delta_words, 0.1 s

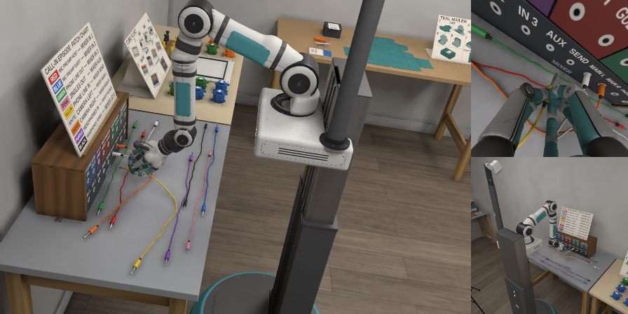R -224 1105 1539, -70 71 10, 35 21 91, 4, tips 0 -8 143, 8 -3 143, 4 6 142, -3 14 145, -10 -8 145. Camera 1169, 7 55 83, 99 -13 0

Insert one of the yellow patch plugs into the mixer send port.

R left 15 up 6 away 14 tipleft 1 open 10t500518487i476508480m486480480r515471475l527515477
